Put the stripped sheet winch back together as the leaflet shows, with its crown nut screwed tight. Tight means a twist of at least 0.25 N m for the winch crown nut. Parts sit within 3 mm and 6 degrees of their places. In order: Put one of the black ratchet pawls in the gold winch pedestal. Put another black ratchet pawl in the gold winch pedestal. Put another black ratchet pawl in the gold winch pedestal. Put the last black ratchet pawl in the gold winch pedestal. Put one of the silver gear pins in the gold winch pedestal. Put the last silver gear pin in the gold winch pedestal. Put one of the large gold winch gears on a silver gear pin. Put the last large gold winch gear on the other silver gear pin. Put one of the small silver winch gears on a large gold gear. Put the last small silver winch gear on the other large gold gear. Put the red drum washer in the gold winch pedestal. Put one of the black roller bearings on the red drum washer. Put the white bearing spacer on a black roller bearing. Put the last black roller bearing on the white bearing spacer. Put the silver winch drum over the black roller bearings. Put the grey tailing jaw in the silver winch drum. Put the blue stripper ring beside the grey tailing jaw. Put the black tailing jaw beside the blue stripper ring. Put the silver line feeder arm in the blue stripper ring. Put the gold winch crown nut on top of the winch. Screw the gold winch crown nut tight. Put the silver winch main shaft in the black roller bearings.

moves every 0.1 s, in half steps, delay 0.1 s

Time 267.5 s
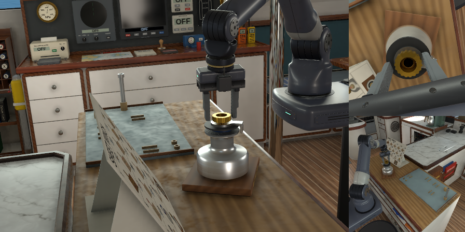C518 R522591514497600509595500532057e571496570

R501498502493402495500
R503498501494402494500
R504500503496404493500
R504498503496402493500
R501498502497402495500
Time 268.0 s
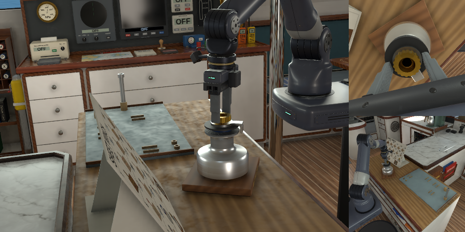C518 R522592514498600500532500595057e571494572

R501498502501404497500
R504500503502406499500
R504500503500404500500
R501498502500404500500
R499498503500404500500
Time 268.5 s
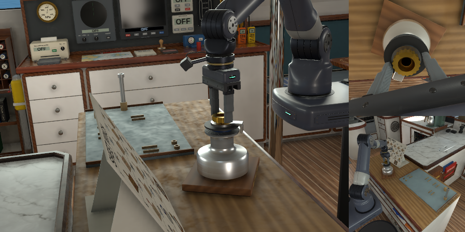C518 R523592514500600500443500582057e571494572

R501498502500404500500
R502498504500402500500
R501498502500404500500
R501498502500404500500
R501498502500402500500
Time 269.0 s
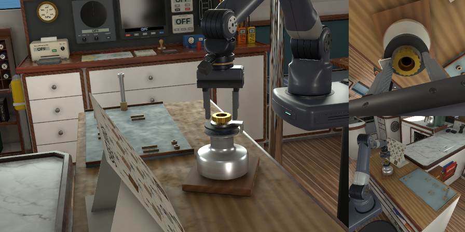C518 R522592514500600500400500505057e571494572

R502498504500404500500
R501498502500402500500
R501498502500402500500
R501498502500404500500
R502498504498404501500
